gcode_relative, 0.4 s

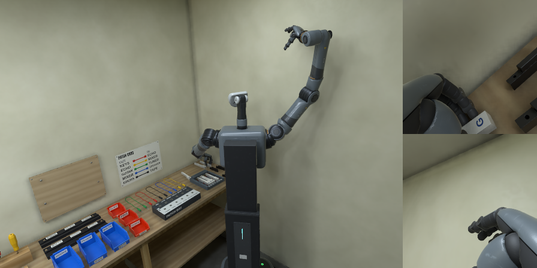R 187 -266 1941, 73 54 -42, 57 -14 81, 96, tips 17 -13 122, 29 106 123, 6 107 125, -18 107 121. L 659 386 881, 2 -1 -100, -80 59 -3, 26, tips 17 -25 124, 25 -67 125, 6 -67 125, -13 -40 67. Base. Camera -1454 -131 1916, 92 24 -32, 23 -97 -8

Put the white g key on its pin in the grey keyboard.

T2 G91 G1 X-0.3 Y0.2 Z-2.8 A0.0 B0.0 C0.0 S4.9
T2 M100 (thumb) 0.0 -1.4 0.0
T2 M100 (index) 0.2 3.5 -0.6
T2 M100 (middle) 0.0 5.5 0.1
